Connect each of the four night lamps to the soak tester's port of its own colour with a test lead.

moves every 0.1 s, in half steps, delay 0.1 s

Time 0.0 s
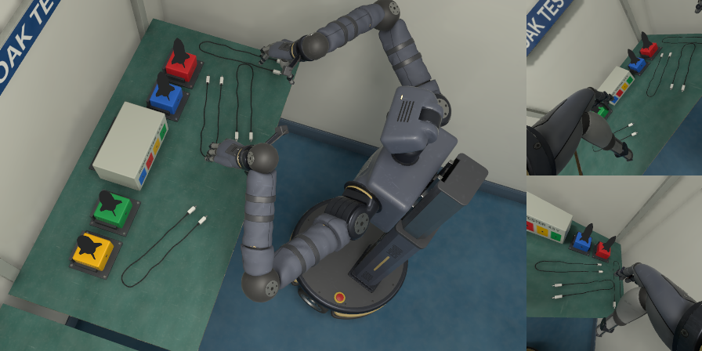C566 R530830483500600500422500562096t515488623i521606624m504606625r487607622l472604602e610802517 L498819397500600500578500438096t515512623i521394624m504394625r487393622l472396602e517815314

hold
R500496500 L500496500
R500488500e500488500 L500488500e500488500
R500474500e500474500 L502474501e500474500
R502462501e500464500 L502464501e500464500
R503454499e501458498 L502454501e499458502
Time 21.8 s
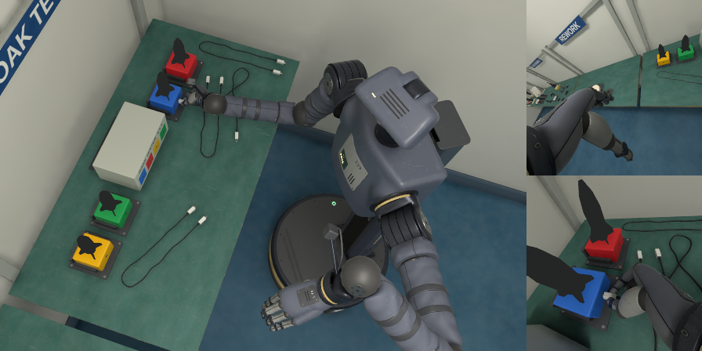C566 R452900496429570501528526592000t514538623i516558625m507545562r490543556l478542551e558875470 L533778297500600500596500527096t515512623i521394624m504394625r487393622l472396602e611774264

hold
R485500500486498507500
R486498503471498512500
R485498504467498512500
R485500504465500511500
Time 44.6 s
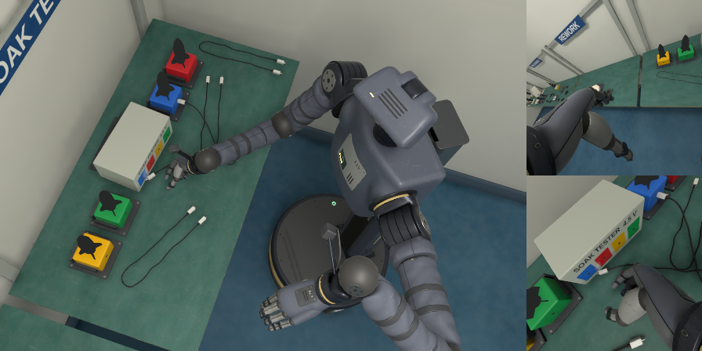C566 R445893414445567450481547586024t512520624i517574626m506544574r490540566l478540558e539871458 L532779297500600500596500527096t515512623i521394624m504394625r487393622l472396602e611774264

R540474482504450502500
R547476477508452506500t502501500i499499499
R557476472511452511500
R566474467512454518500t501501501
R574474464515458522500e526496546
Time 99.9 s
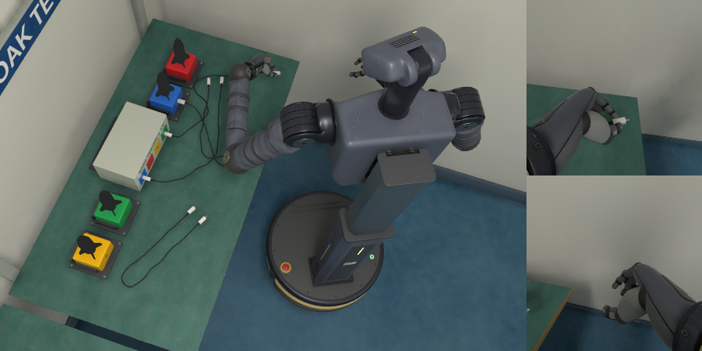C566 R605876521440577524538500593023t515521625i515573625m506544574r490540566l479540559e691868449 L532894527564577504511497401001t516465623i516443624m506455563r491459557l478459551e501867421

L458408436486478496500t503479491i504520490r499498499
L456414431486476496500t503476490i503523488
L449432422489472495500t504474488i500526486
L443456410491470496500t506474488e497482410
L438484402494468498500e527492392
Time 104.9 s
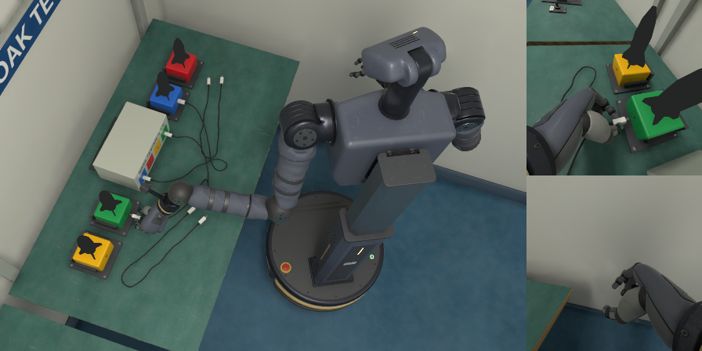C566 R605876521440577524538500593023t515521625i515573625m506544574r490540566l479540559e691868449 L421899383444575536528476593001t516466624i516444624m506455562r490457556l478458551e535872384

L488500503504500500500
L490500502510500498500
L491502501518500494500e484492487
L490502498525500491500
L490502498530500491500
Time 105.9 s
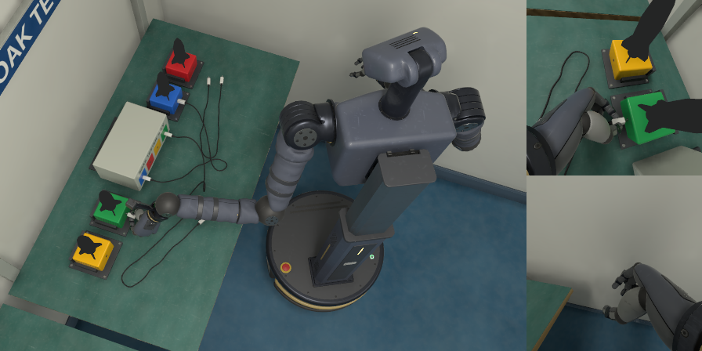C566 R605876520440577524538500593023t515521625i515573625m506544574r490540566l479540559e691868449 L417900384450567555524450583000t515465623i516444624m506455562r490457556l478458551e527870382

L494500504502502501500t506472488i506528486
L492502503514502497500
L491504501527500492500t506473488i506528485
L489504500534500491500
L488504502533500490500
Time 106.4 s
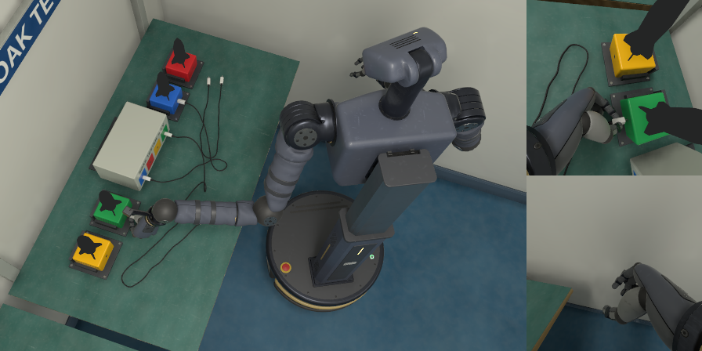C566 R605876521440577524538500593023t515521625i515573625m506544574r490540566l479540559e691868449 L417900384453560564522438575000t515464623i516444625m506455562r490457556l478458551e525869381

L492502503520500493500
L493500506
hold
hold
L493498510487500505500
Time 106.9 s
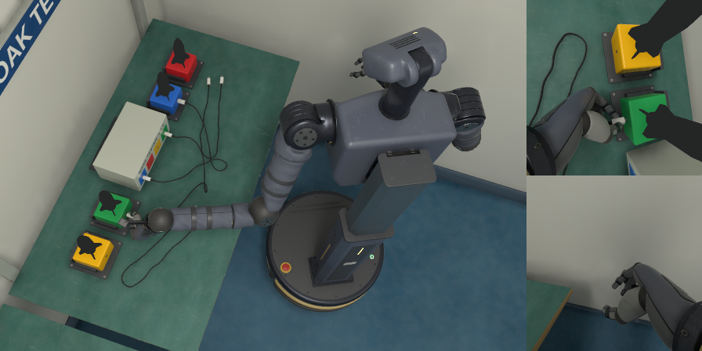C566 R605876520440577524538500593023t515521625i515573625m506544574r490540566l479540559e691868449 L416900384455554571520428567000t515464623i516444624m506455562r490457556l478458551e522868380

L492494514472500510500
L491494516464502513500
L491496516464502513500
L491498516466500514500
L491498516466500514500
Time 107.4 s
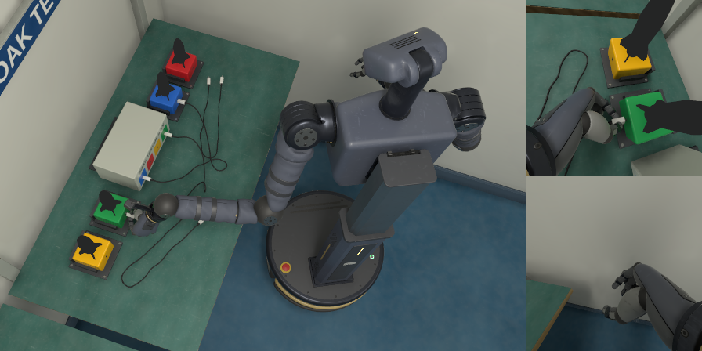C566 R606876520440577524538500593023t515521625i515573625m506544574r490540566l479540559e691868449 L416900384451566557524448582000t516464623i516443624m506455562r490457556l478458551e526869381

L488498517464500513500
L488500517469500511500e504506510
L488500512495502502500
L490502504522502494500
L488502502534500493500
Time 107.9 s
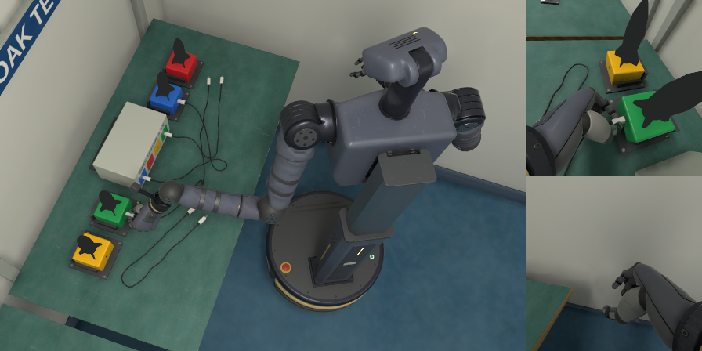C566 R605876521440577524538500593023t515521625i515573625m506544574r490540566l479540559e691868449 L416899385446573542527468591000t516464623i516444624m506455562r490457556l478458551e528871383

L490502502532500492500
L491500505520502493500
hold
hold
L492500508501500503500
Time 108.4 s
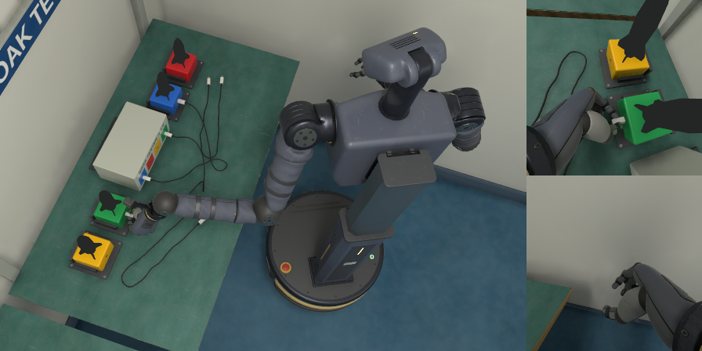C566 R605876520440577524538500593023t515521625i515573625m506544574r490540566l479540559e691868449 L415900385450567555525450583000t516464623i516444624m506455562r490457556l478458551e525869382

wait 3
Lt507473487
Lt505481493i504520491
L496500505t501494498i501506498
L499498502500500500500t500501500i500499500
L500500500t500502500i500498500
L503496497t500503500i500497500
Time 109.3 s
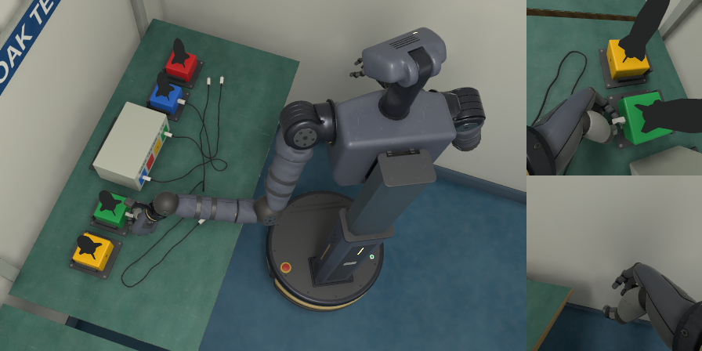C566 R605876520440577524538500593023t515521625i515573625m506544574r490540566l479540559e691868449 L415900385450567555525450583001t516465623i516443625m506455562r490457556l478458551e526870382

L513482486500506500500t500505500i500496500m500500501r500500501
L524472475500512500500t500513500i499486500m500500502r500501502l500501501
L535474474497524501500m500501507r500502506l501502505
L540478478497536503500t499508501m500503507r500501504l500502504
L543484486496546505500i500498501m500501508r500501506l501502506
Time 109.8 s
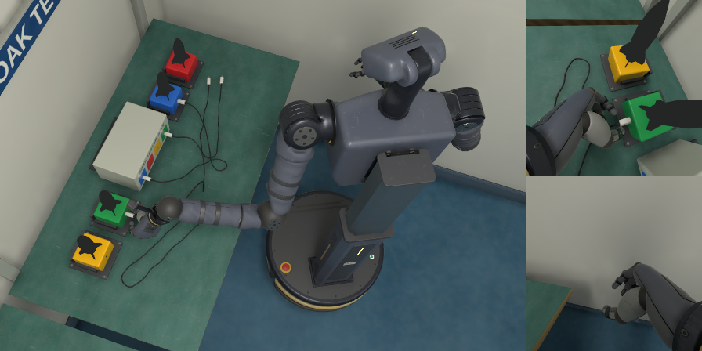C566 R605876521440577524538500593023t515521625i515573625m506544574r490540566l479540559e691868449 L420895381455567559533451581019t516477624i515429625m506456565r490458558l478459552e530867376

L545490491496552505500m500500506r500501505
L547492492496554505500l501501504
L546494494496554505500
L545496495495554507500r500500501
L546498500496554509500
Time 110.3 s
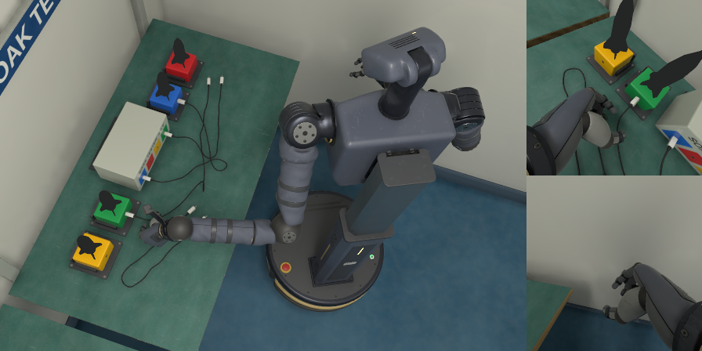C566 R605876521440577524538500593023t515521625i515573625m506544574r490540566l479540559e691868449 L434892378484569571569456558023t515480625i515427626m506457574r490460565l479461559e539860363

L544502504499554513500
L543506505501554513500
L543506505500554515500
L543506505500554515500
L543506505498554514500
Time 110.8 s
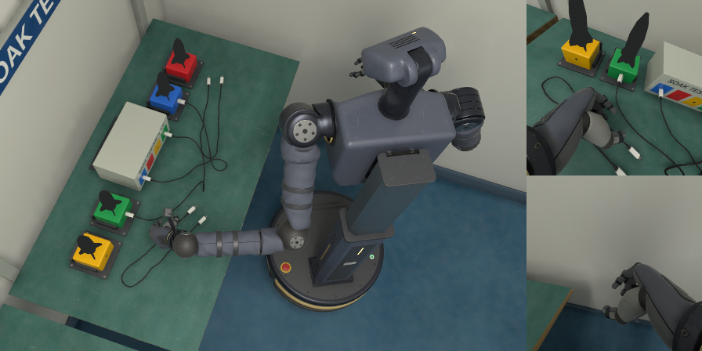C566 R605876521440577524538500593023t515521625i515573625m506544574r490540566l479540559e691868449 L447893379513570570593467516023t515480625i515427626m506457574r490460566l479461559e544855357

L543504507498552514500
L543504507501552513500
L543506507501554513500
L544510508502552516500
L544516508506550518500
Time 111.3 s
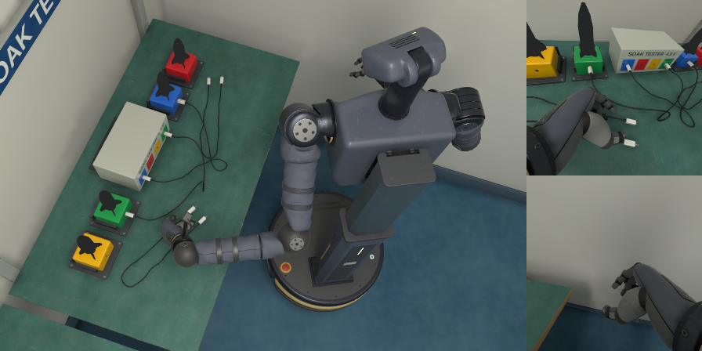C566 R605876521440577524538500593023t515521625i515573625m506544574r490540566l479540559e691868449 L460894381536574557592480467023t515480625i515427626m506457574r490460566l479461559e543853355

L541526505507542518500
L535532504510532517500
L529528504510524513500
L518520503507516509500
L508510501
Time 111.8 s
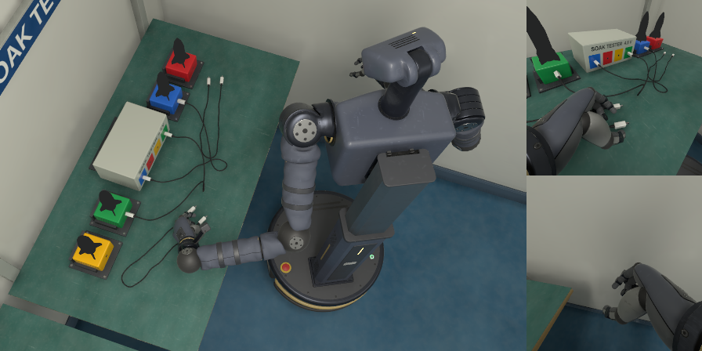C566 R605876521440577524538500593023t515521625i515573625m506544574r490540566l479540559e691868449 L471901382543577548577498436023t515480625i515427626m506457574r490460566l479461559e544855357

hold
L500498500500500500500
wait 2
L500502500t501498500i500503500
L498512504500502500500t500494500i500507500
L497522507
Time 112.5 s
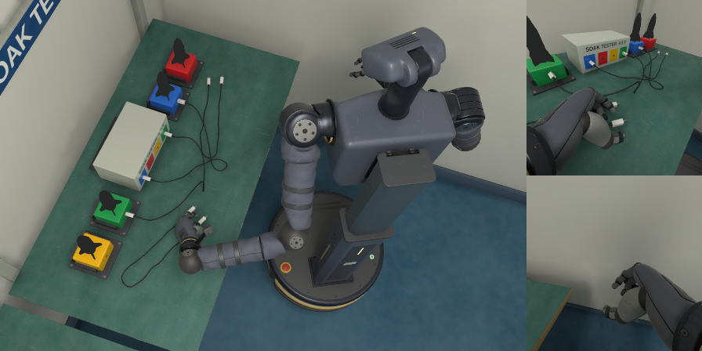C566 R605876521440577524538500593023t515521625i515573625m506544574r490540566l479540559e691868449 L472902382543577548574500433022t515479625i515427626m506457574r490460566l479461559e544855357

L494526508501502498500t500495500
L495526507501502498500t501493499i501508498
L498520506500502500500t500498500i500501500
L499512502
Li499497500
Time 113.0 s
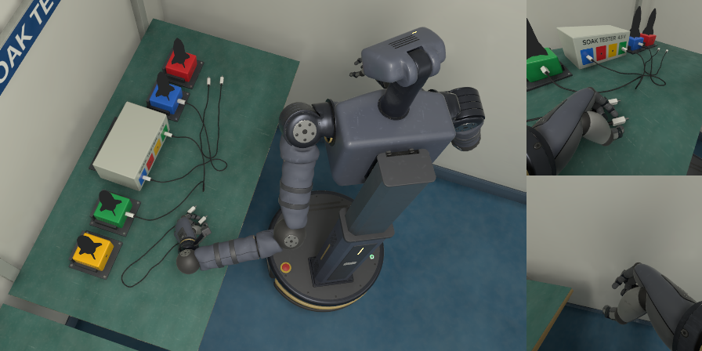C566 R605876521440577524538500593023t515521625i515573625m506544574r490540566l479540559e691868449 L471908384544576547573500432009t516471624i516437625m506457574r490460566l479461559e541857359

L502506501t498502500
Li499496500
Lt497503500
Lt497498500i499500501
Lt498497501i499501501
Li500502501
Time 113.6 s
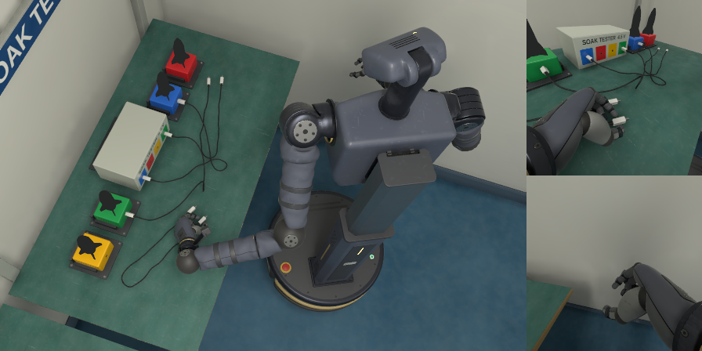C566 R605876521440577524538500593023t515521625i515573625m506544574r490540566l479540559e691868449 L471908384544576547573500432009t517471624i516436625m506457574r490460566l479461559e540857359

L502508501t498495500i500504500
Lt498493499i500506500
Lt498492499i500506500
Li500507499
Lt499499500
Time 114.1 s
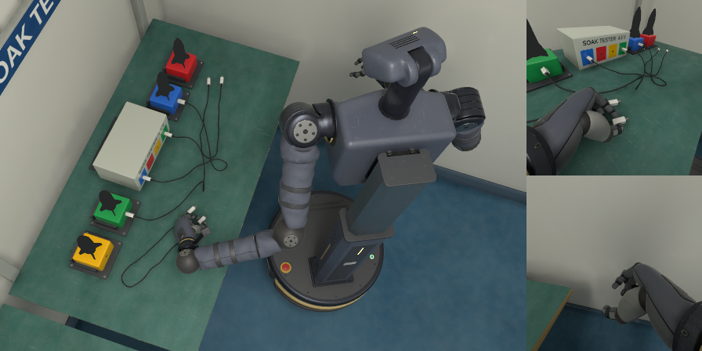C566 R605876521440577524538500593023t515521625i515573625m506544574r490540566l479540559e691868449 L471908384544576547573501432002t516465625i516440626m506457574r490460566l479461559e540857359

Lt500489496i502514495m500500499r500500499l500499499
Lt502477490i505525489m500500497r500500497l500500498
L504504500t503468484i507533483l501500497
L503482497m500500497r500500497l501499497
L501458494499496497500t502470485m500500497r500500497l501499497
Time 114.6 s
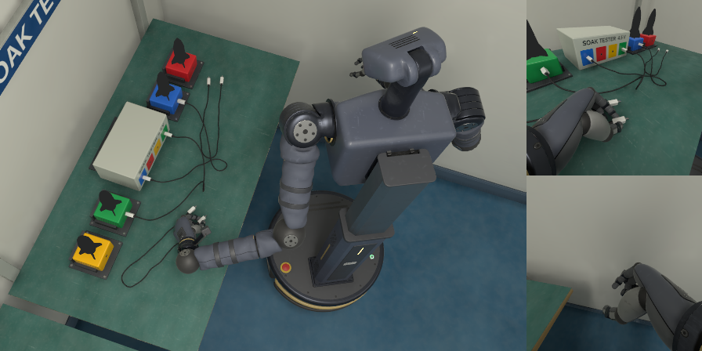C566 R605876521440577524538500593023t515521625i515573625m506544574r490540566l479540559e691868449 L471908384544576547573500432000t517463624i516442626m506456572r490460563l479461558e540857359

L487448486497480497500t501477490i505525488m500500497
L473454476496466494500t500486495i503518493m500500497r500500497l500500498
L464462467495456491500t500487496i503516494m500500497l500500498
L459472463496448490500m500500497r500499497l500500498e520498500
L457478462496446490500t501486495m500500497r500499497l500499498e518502503
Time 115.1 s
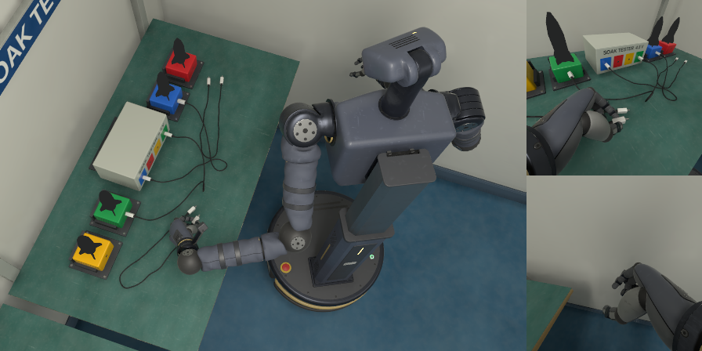C566 R605876521440577524538500593023t515521625i515573625m506544574r490540566l479540559e691868449 L466897379536576554587495450000t516464624i516442626m506456568r490460559l479460554e545854356

L456482460497446492500t502483494i503517494m500500497
L455490457499444493500t502485494i502515494r500499498l500499499
L453498458501444494500t502485495m500499498l500499499
L453502458502446494500t502484494i502517493r500498499
L451504457502444496500t502480493i503520492
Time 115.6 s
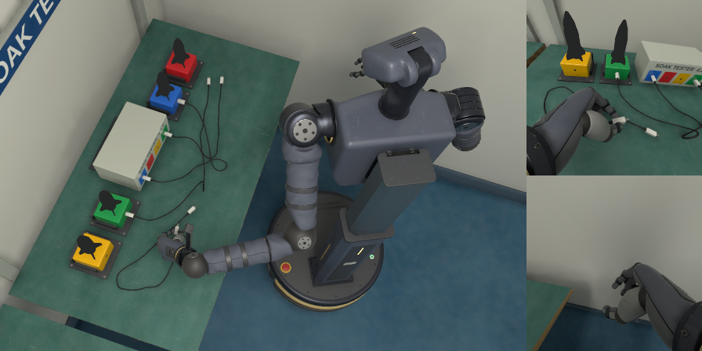C566 R605876521440577524538500593023t515521625i515573625m506544574r490540566l479540559e691868449 L452893368510575565599486501000t516464624i516442626m507456564r490458556l478459551e548854357

L451504457502444496500t502477491i504523490
L453502458502446494500t503474489i505525488
L452502460502444494500t504472487i506529486
L451502462502444494500t504469485i506531484e480516516
L451502462501444494500e472518521
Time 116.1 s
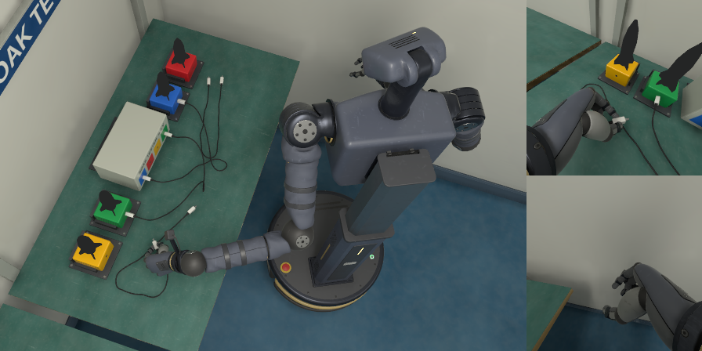C566 R605876521440577524538500593023t515521625i515573625m506544574r490540566l479540559e691868449 L437893356478574564584481551000t516463624i516443626m507455563r490457556l478458551e546856359

L451502462501444494500t504470485
L450504465502446494500
L448508474502446496500
L447516491499452497500
L449522507499462497500
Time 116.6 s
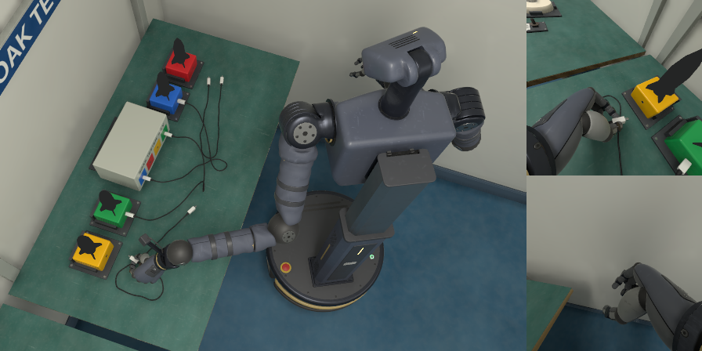C566 R605876521440577524538500593023t515521625i515573625m506544574r490540566l479540559e691868449 L423894346452574547547476585000t516463624i516442626m507455563r490457556l478458551e535861365

L460522513501472498500
L471516512500480500500
L486508507t503477490i505525489
Lt502485495i503517494m500499499r499500499l500499499
L500500500500498500500t502487495i503515494
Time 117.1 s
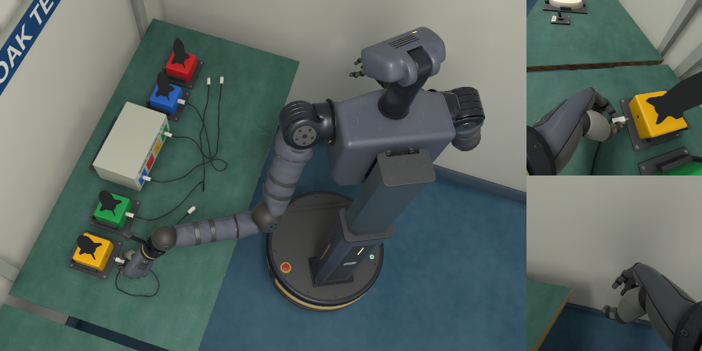C566 R605876521440577524538500593023t515521625i515573625m506544574r490540566l479540559e691868449 L412899347443574535525476594000t516463624i516442626m507455563r490457556l478458551e525866375

Li503516494
Lm500501500l501500501
hold
hold
L489498506499496493500
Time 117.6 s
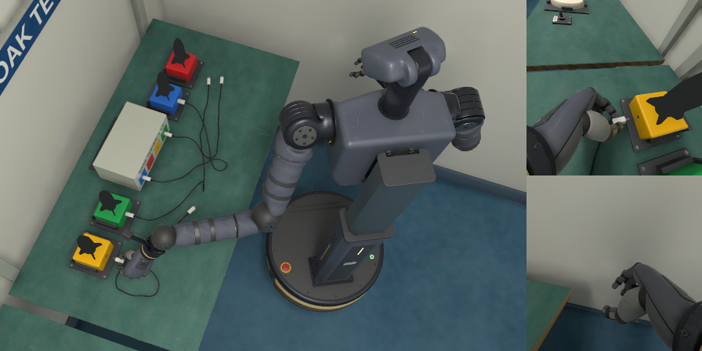C566 R605876521440577524538500593023t515521625i515573625m506544574r490540566l479540559e691868449 L412899347442574534524476594000t517464624i516442626m507455562r489457555l478458551e524866375

L478496510496494490500
L476496511497496492500t501484495i502517494r500500501
L482500507t501485495i502515494
L488500503504500500500
L491500501510500498500
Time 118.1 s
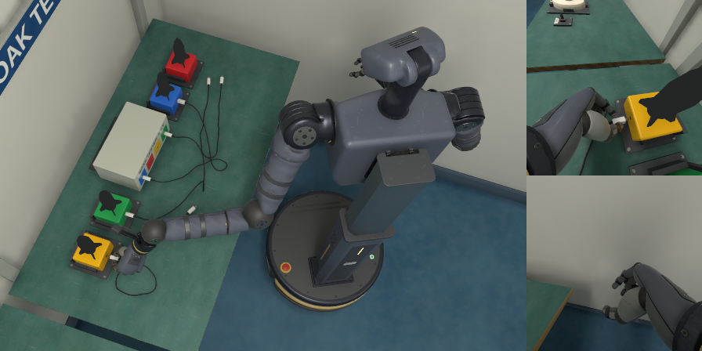C566 R605876521440577524538500593023t515521625i515573625m506544574r490540566l479540559e691868449 L407899349446578531520476595000t516464624i516443626m507455562r490457556l478458551e518864376

L492500499518500494500
L490500498525500491500
L490502498528500490500
L490500498528500490500t503482493i503518493
L491500501518500494500t504479492i504521491
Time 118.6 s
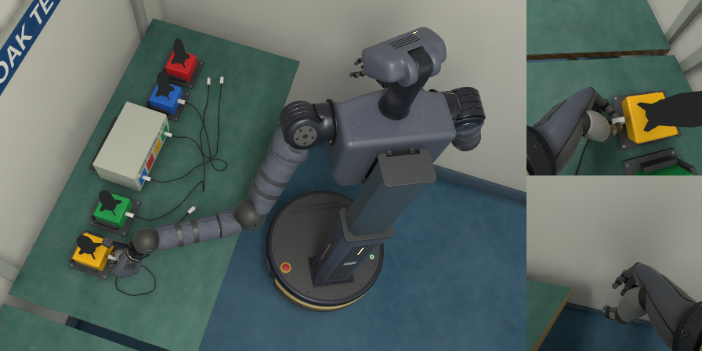C566 R605876521440577524538500593023t515521625i515573625m506544574r490540566l479540559e691868449 L406899349451573547517455588000t515464624i516442626m507455562r490457556l478458551e512861374

Lt505476490i505524489
L496500505502500501500t505474488i505527487
Lt506471486i506530485
Lt506470486i507531484
L494500504502500501500i506531484
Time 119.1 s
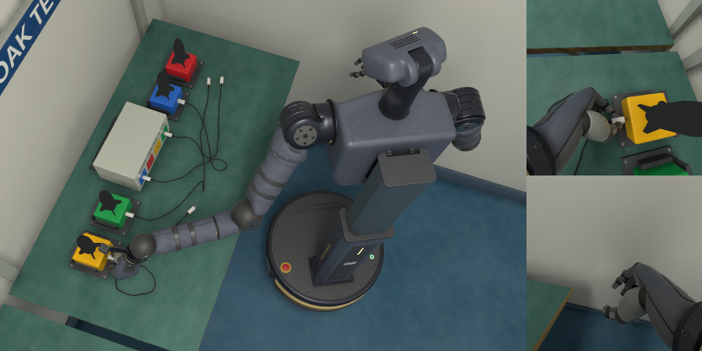C566 R605876521440577524538500593023t515521625i515573625m506544574r490540566l479540559e691868449 L406899349452571551516450585000t515463624i516442626m507455562r490457556l478458551e509859373

L490502502513500495500
L489504500527500492500
L487506501534500491500
L486504503530500491500
L486500507505500498500
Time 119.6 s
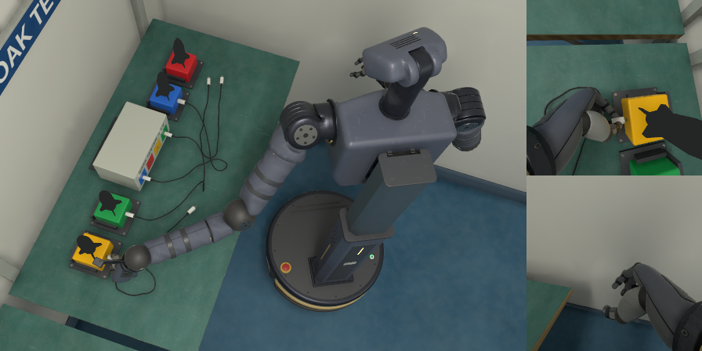C566 R605876521440577524538500593023t515521625i515573625m506544574r490540566l479540559e691868449 L405899348455564563513435575000t515463624i516442626m507455562r490457556l478458551e504854372

L488498512479500508500
L489498515467502512500
L489498515464502513500
L488498517464500513500
L488500517466500514500
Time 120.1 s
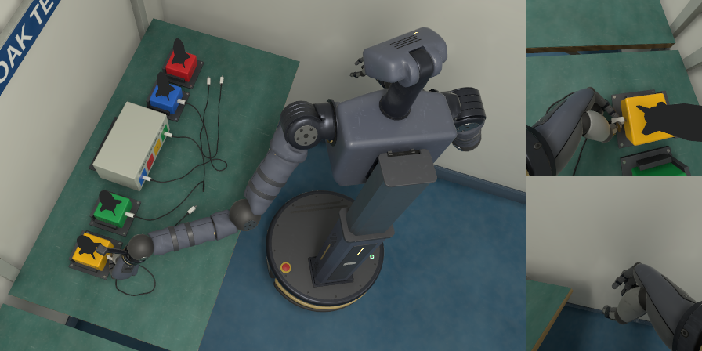C566 R606876520440577524538500593023t515521625i515573625m506544574r490540566l479540559e691868449 L405899349452572550516451586000t515462624i516442626m507455562r490457556l478458551e507857373

L488500517466502514500
L488500517467502512500
L487502516479500508500
hold
Lt508471486
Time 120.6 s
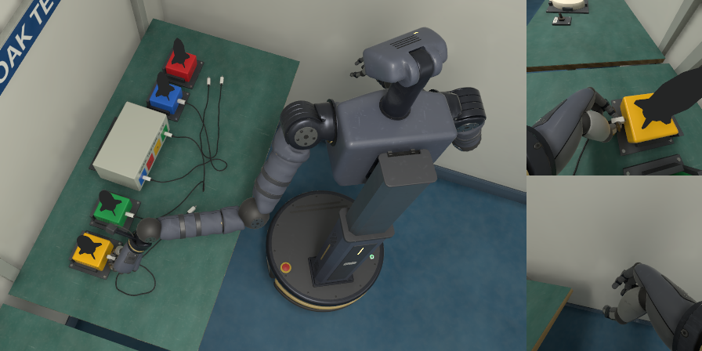C566 R606876520440577524538500593023t515521625i515573625m506544574r490540566l479540559e691868449 L405899350446578530519476595000t515462623i516442626m507455562r490457556l478458551e514863376

hold
L485502509504502502500
L486502507514502497500
L485504504527502492500
L484504502534502491500
